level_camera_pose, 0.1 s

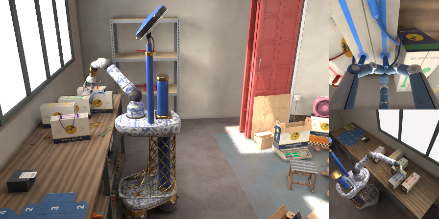R -710 822 2609, -30 95 -1, -47 -15 -87, 0, tips 0 -6 133, 6 6 134, -7 4 130. Base. Camera 1039, 0 36 93, 100 1 0
R322705902470595499453485413000t500500500i500500500m500500500 B500500500

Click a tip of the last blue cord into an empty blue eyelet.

R322709902t500510493i487490489m507496495
